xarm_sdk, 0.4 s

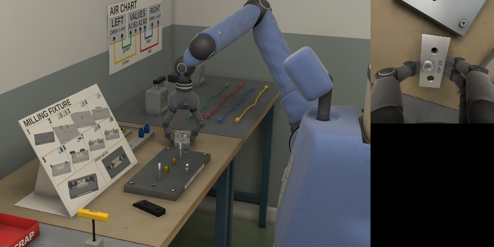R 540 -179 39, 1 1 -100, 97 25 2, 50, tips 0 -36 176, 15 37 178, -15 35 178. Base. Camera 133 1724 766, 19 -92 -33, -98 -21 2
arm.set_servo_cartesian([539.7, -179.0, 39.3, 179.1, -0.2, 104.6])
arm.set_gripper_position(278)
arm.move_thumb(0.0, -36.5, 176.2)
arm.move_index(15.2, 36.8, 177.8)
arm.move_middle(-15.2, 34.9, 178.0)
base.move(0.0, 0.0, 0.0)

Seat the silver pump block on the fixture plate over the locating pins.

arm.set_servo_cartesian([537.6, -144.3, 110.2, 179.1, 0.1, 125.2])
arm.set_gripper_position(197)
arm.move_thumb(0.0, -8.9, 167.4)
arm.move_index(15.2, 15.2, 172.0)
arm.move_middle(-15.2, 14.3, 172.2)
base.move(-0.2, 0.0, 0.0)
